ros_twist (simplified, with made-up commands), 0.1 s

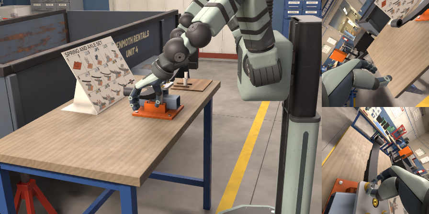R 438 -62 945, 2 2 -100, 75 66 3, 8, tips 13 25 105, 13 54 106, 6 37 53, -8 35 48. L 433 381 998, 0 -1 -100, -97 25 0, 40, tips 37 -22 103, 17 -75 105, 6 -75 107, -11 -74 102. Base. Camera 278 1467 1388, 10 -94 -34, -99 -10 -3

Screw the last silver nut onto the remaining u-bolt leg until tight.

right_twist: {linear: {x: -0.005, y: 0.006, z: 0.016}, angular: {x: 0.03, y: 0.04, z: 1.62}}
right_gripper: {position: 0.009}
right_thumb: {thumb_x: 0.009, thumb_y: -0.015, thumb_z: 0.001}
right_index: {index_x: 0.000, index_y: 0.000, index_z: 0.000}
right_middle: {middle_x: 0.000, middle_y: 0.000, middle_z: 0.000}
right_ring: {ring_x: 0.000, ring_y: 0.000, ring_z: 0.000}
left_twist: {linear: {x: 0.000, y: 0.000, z: 0.000}, angular: {x: 0.00, y: 0.00, z: 0.00}}
left_gripper: {position: 0.040}
left_thumb: {thumb_x: 0.000, thumb_y: 0.000, thumb_z: 0.000}
left_index: {index_x: 0.000, index_y: 0.000, index_z: 0.000}
left_middle: {middle_x: 0.000, middle_y: 0.000, middle_z: 0.000}
left_ring: {ring_x: 0.000, ring_y: 0.000, ring_z: 0.000}
cmd_vel: {linear: {x: 0.000, y: 0.000}, angular: {z: 0.00}}
